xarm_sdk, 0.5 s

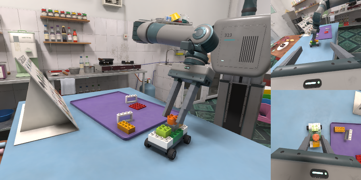R 693 -24 932, 44 -8 -89, -17 -98 0, 44. L 562 304 1109, 25 -90 -35, -97 -20 -17, 128. Base. Camera 1102 203 1135, -70 -67 -26, -69 72 1
right.set_servo_cartesian([693.3, -24.2, 932.4, 179.7, -26.7, -9.9])
right.set_gripper_position(293)
left.set_servo_cartesian([562.4, 304.4, 1108.7, -154.3, -67.3, -102.3])
left.set_gripper_position(850)
base.move(0.0, 0.0, 0.0)

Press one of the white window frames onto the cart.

right.set_servo_cartesian([693.9, -29.9, 939.8, 179.6, -26.7, -7.4])
right.set_gripper_position(503)
left.set_servo_cartesian([562.6, 304.4, 1108.5, -154.2, -67.3, -102.4])
base.move(0.0, -0.1, 0.0)
